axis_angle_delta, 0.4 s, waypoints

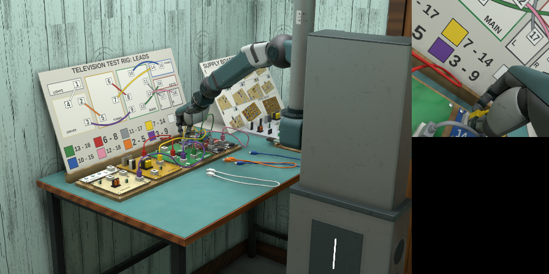R 199 777 53, 3 9 -100, 18 98 9, 2, tips 12 35 124, 17 57 126, 6 45 62. Base. Camera -1331 -525 698, 75 59 -31, 62 -79 0

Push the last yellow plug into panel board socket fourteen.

position: -0.1 -0.2 -0.6; rotation: -0.40 0.62 -0.68 0.2; gripper: 0.0; thumb: 0.5 1.9 -0.6; index: 0.3 -1.9 -0.8; middle: 0.0 0.0 0.0
base: 0.0 0.0 0.0
